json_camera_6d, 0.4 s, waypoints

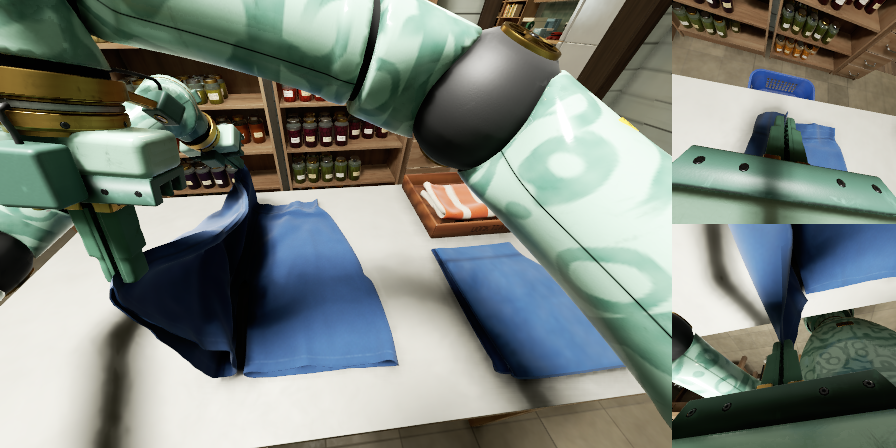R -195 39 208, -11 89 45, 99 5 14, 3. L -246 -152 558, 9 16 98, 99 -9 -7, 3. Base. Head -6 43. Camera 436, 0 -73 -68
{"right": {"position": [-0.195, 0.039, 0.208], "rotation": [-0.101, -0.461, 0.882, 0.989, 0.052, 0.140], "gripper": 0.003}, "left": {"position": [-0.246, -0.152, 0.558], "rotation": [-0.082, -0.983, 0.163, 0.993, -0.095, -0.071], "gripper": 0.003}, "base": [0.000, 0.000, 0.000], "head": [-0.100, 0.749]}

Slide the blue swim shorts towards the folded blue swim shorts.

{"right": {"position": [-0.190, 0.033, 0.200], "rotation": [-0.101, -0.460, 0.882, 0.989, 0.053, 0.140], "gripper": 0.000}, "left": {"position": [-0.243, -0.155, 0.557], "rotation": [-0.079, -0.984, 0.159, 0.994, -0.090, -0.061], "gripper": 0.000}, "base": [0.000, 0.000, 0.000], "head": [-0.099, 0.748]}
